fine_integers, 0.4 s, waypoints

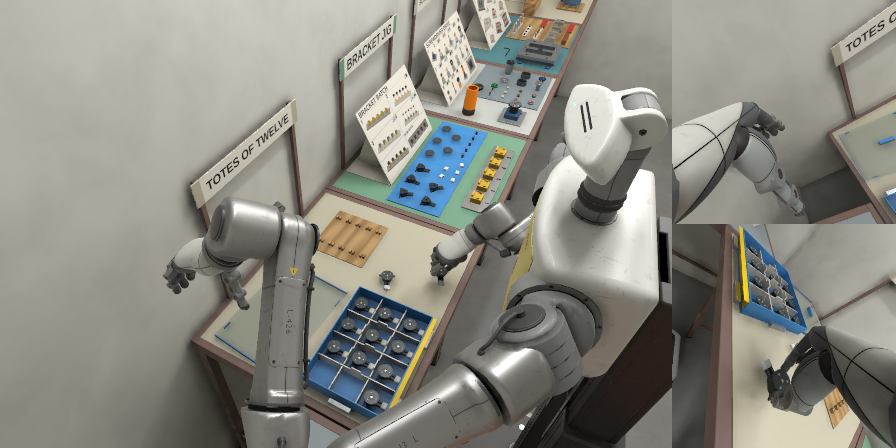R 301 -260 58, 21 -14 -97, 68 73 5, 20, tips 14 25 134, 16 75 135, 7 48 73, -11 45 65. L 601 306 490, 0 0 -100, -100 0 0, 104, tips 9 10 133, 25 -112 135, 6 -113 135, -11 -113 131. Base. Camera 185 668 1133, 32 -64 -70, -91 -41 -3
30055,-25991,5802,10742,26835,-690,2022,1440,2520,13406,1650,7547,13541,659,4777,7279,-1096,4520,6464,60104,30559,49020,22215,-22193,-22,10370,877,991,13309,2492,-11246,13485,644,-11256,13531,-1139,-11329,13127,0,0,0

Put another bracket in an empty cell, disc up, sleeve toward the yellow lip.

32630,-17744,8435,7401,27889,-241,550,1438,3109,13310,1707,6981,13449,658,4791,7283,-1091,4440,6528,60118,30552,49020,22222,-22197,-16,10370,877,991,13309,2492,-11246,13485,644,-11256,13531,-1140,-11329,13127,27,66,1
